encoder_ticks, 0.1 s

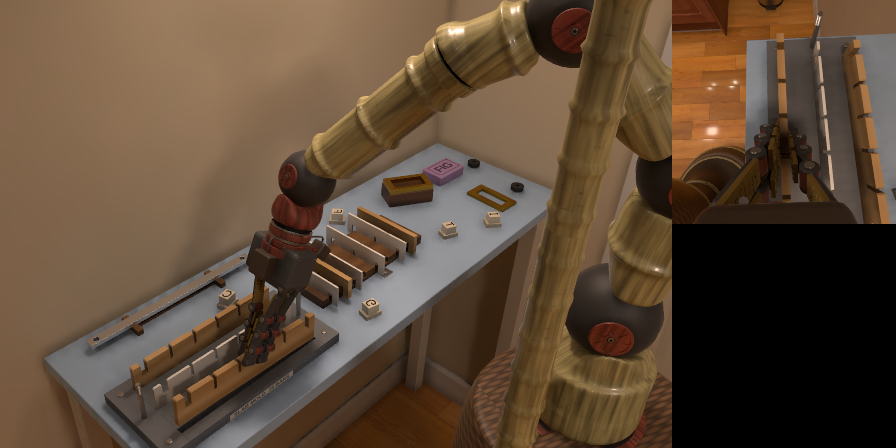R joints -45 -9 43 103 39 39 -95, 300 426 82, -15 40 -90, 93 36 0, 9. Torso joints 138. Camera -440 662 834, 74 -37 -56, -44 -90 2
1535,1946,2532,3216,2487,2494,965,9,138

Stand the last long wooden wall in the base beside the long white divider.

1534,1945,2536,3217,2489,2490,960,0,138
